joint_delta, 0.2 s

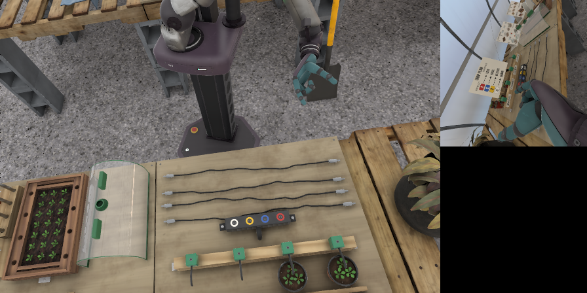R joints -97 52 5 101 -81 84 -101, 207 481 259, 76 65 -2, 60 -72 -36, 64, tips 15 -7 124, 15 99 125, 6 44 74, -10 40 66, -22 39 60. Torso joints 830. Base. Camera 809 417 958, -44 -22 -87, -26 96 -11

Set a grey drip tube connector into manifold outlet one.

R532481507503545483533485t500511499i500487495m500500501r500500500l501500500 B500500500
